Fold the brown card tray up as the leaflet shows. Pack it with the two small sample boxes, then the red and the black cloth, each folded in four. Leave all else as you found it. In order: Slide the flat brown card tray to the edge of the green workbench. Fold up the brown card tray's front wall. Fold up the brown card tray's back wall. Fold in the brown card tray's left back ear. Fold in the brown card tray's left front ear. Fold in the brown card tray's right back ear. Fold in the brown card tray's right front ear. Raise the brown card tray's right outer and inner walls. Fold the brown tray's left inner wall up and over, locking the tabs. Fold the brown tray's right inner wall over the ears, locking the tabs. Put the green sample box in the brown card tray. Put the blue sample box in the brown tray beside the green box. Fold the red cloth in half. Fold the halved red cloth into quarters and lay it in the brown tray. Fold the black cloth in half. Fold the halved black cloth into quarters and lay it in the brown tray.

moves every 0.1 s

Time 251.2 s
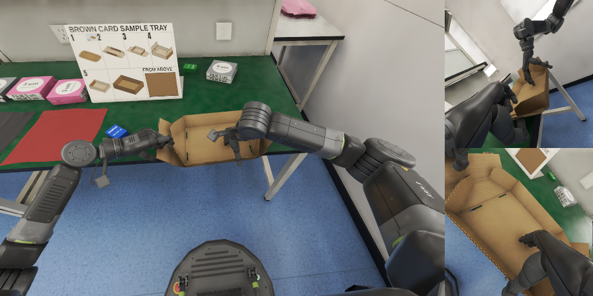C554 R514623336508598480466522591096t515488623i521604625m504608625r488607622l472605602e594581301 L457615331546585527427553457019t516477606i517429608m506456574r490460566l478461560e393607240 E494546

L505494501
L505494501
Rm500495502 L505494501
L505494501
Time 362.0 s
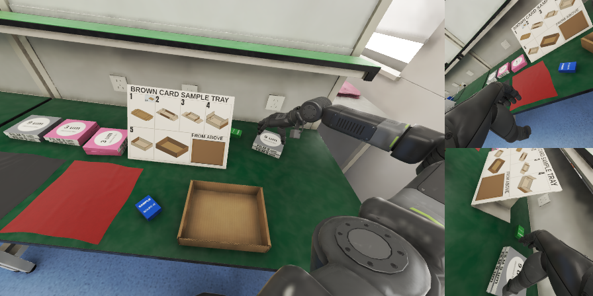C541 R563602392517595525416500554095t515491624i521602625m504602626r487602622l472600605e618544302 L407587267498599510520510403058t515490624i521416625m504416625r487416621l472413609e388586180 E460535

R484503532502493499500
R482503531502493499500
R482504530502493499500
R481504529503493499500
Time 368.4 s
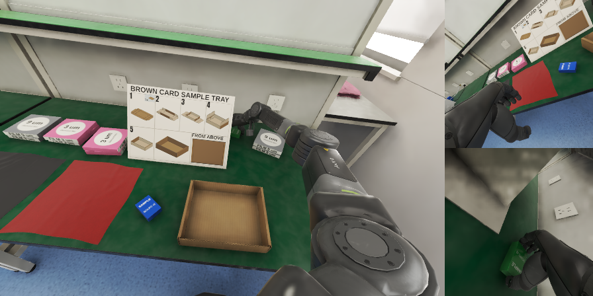C541 R531630432512592537405500530065t515507625i521587626m504587625r488586622l472584609e574570338 L407587267498600510520510403058t515490624i521416625m504416625r487416621l472413609e388586179 E460535

R500483498
R502473497500499500500
R503468496
R510464493
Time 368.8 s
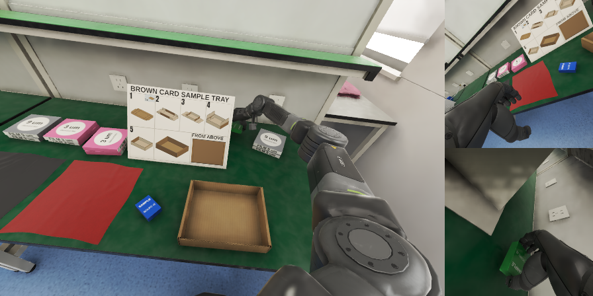C541 R532620431511592538404500529065t515507625i521587626m504587625r488586622l472584609e577567337 L407587267498600510520510403058t515490624i521416625m504416625r487416621l472413609e388586179 E460535

R514466491
R520471488499501500500e523485491
R521476485499502500500e526486487
R524480481500504500500e531485484
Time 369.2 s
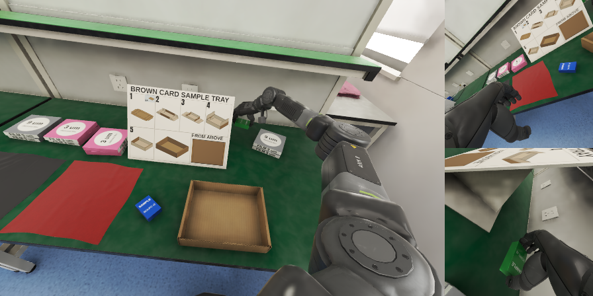C541 R539610426512592537405500531065t515507625i521587626m504587625r488586622l472584609e586561334 L407587267498600510520510403058t515490624i521416625m504416625r487416621l472413609e388586179 E460535

R526483479500505500500
R527486476500505501500
R526488473500505500500
R523490472500505500500
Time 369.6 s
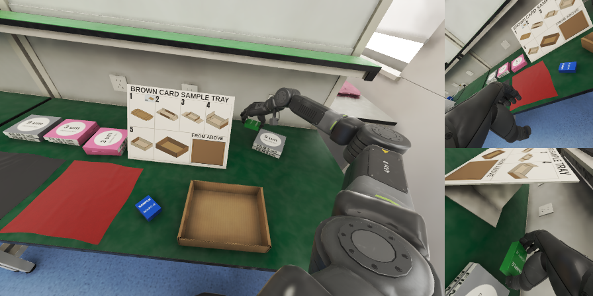C541 R550605417515592536407500537065t515507625i521587626m504587625r488586622l472584609e599556326 L407587267498600510520510403058t515490624i521416625m504416625r487416621l472413609e388586179 E460535

R519491471499506500500
R515493469499508500500
R513493467500510500500
R512494465500511500500
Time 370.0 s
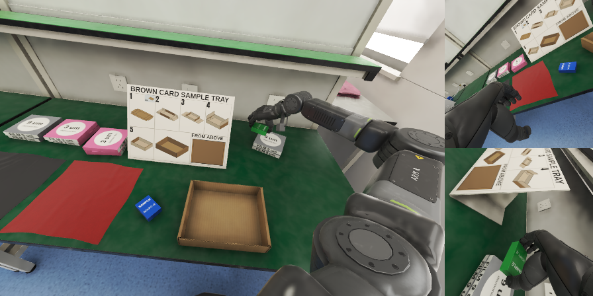C541 R556603405519592534412500548065t515507625i521587626m504587625r488586622l472584609e610551316 L407587267498600510520510403058t515490624i521416625m504416625r487416621l472413609e388586179 E460535

R511494464500511500500
R510495464500511500500
R508496464500511500500
R506498464499511500500
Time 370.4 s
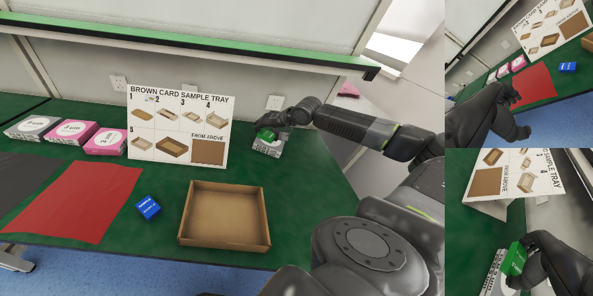C541 R560602391524592532420500560065t515507625i521587626m504587625r488586622l472584609e617545305 L407587267498600510520510403058t515490624i521416625m504416625r487416621l472413609e388586179 E460535

R502498465499511500500e511492479
R499498465499512500500e509495482
R495498466500513500500e507497485
R492499466500514500500
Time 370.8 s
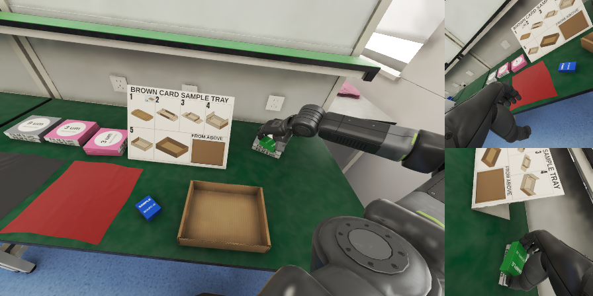C541 R560602378528592527431500573065t515507625i521587626m504587625r488586622l472584609e621542298 L407587267498600510520510403058t515490624i521416625m504416625r487416621l472413609e388586179 E460535

R489499466500514500500
R485498466500514500500
R484499467499513500500
R484499472499511500500
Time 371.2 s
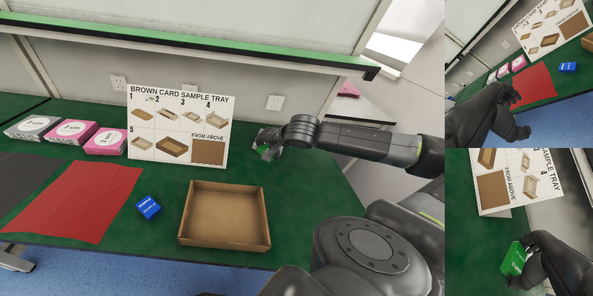C541 R555601365533592521446500584065t515507625i521587626m504587625r488586622l472584609e621542297 L407587267498599510520510403058t515490624i521416625m504416625r487416621l472413609e388586180 E460535

R488499480499508500500
R492499489500505500500
hold
hold
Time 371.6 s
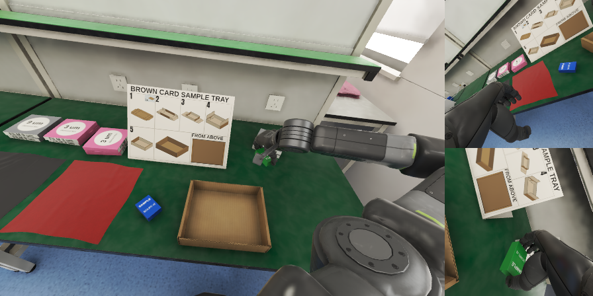C541 R553601361534592519451500587065t515507625i521587626m504587625r488586622l472584609e620543299 L407587267498599510520510403058t515490624i521416625m504416625r487416621l472413609e388586180 E460535

hold
hold
hold
R499500500
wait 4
R499499500
R499499501500499500500 B500501499
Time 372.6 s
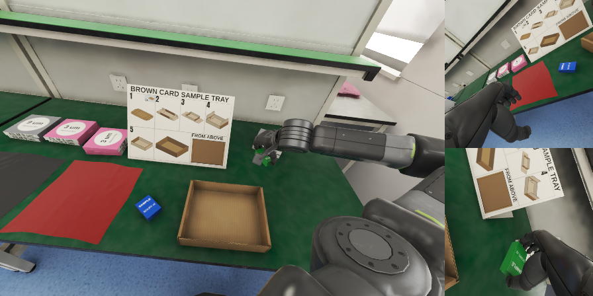C541 R552601361534592519451500587065t515507625i521587626m504587625r488586622l472584609e620543300 L407587267498599510520510403058t515490624i521416625m504416625r487416621l472413609e388586180 E460535

R499499502 B500502498
R499499502 B500503497
R498499502 B501503496
R498499503500499500500 B501504496
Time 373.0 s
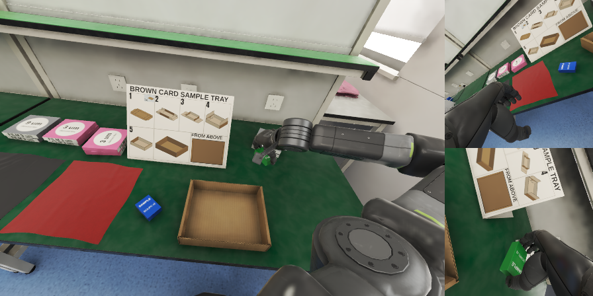C541 R552602362533592519450500587065t515507625i521587626m504587625r488586622l472584609e620543300 L407587267498599510520510403058t515490624i521416625m504416625r487416621l472413609e388586180 E460535

R498499504 B501505495
R497499504500498500500 B500505494
R497498504 B500506493
R498499505500498500500 B501507492
